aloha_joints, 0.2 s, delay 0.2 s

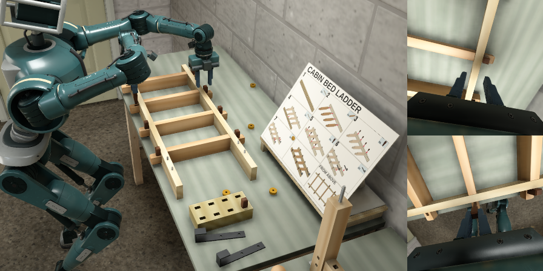R joints 110 -2 -95 100 108 -81 86, 311 101 120, 1 1 -100, 24 -97 0, 14. L joints 97 20 -91 61 95 -94 -34, 585 131 113, 0 0 -100, 97 25 0, 39. Torso joints 269. Base. Camera 436 -1335 964, 8 79 -60, 99 -10 0
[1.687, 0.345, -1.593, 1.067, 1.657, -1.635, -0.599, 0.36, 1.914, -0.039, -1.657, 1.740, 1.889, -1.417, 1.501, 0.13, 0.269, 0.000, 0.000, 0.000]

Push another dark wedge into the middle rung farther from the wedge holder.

[1.685, 0.343, -1.593, 1.061, 1.658, -1.635, -0.603, 0.36, 1.878, -0.044, -1.693, 1.751, 1.849, -1.384, 1.511, 0.00, 0.269, 0.000, 0.000, 0.000]
